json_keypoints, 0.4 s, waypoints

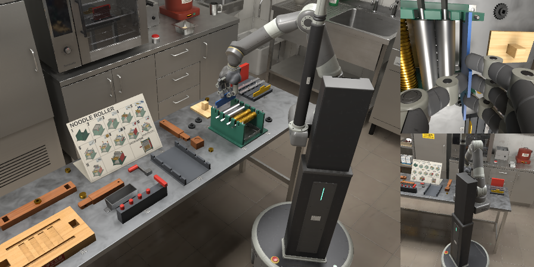R 256 507 1062, 19 13 -97, 62 76 22, 0, tips 0 -11 175, 30 6 176, 0 12 178, -30 6 176. Base. Camera -1558 430 2115, 80 10 -59, 13 -99 1
{"arm": {"points": [233.4, 491.6, 1178.6, 250.0, 499.2, 1059.6, 262.4, 514.4, 1064.0], "thumb": [0.0, -10.7, 175.1], "index": [30.3, 5.7, 176.2], "middle": [0.0, 11.6, 178.1], "ring": [-30.3, 5.6, 176.3]}, "base": [0.0, 0.0, 0.000]}

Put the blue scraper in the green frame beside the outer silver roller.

{"arm": {"points": [241.9, 489.0, 1170.1, 251.3, 498.1, 1050.4, 264.0, 513.5, 1054.3], "thumb": [0.0, -3.0, 171.5], "index": [30.3, 4.7, 175.9], "middle": [0.0, 2.4, 174.7], "ring": [-30.3, 4.9, 176.0]}, "base": [0.3, 0.0, 0.000]}
